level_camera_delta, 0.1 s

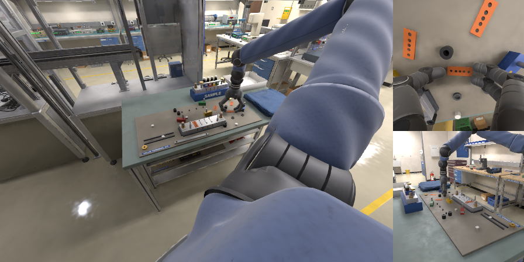R 240 568 790, 0 100 0, 100 0 4, 54, tips 0 -39 163, 15 37 165, -15 37 165. Base. Head -48 44. Camera 586, 0 70 72, 100 0 0

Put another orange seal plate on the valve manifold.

R500503500500500500491t500506495i500495495m500495495 B500500500 E500500
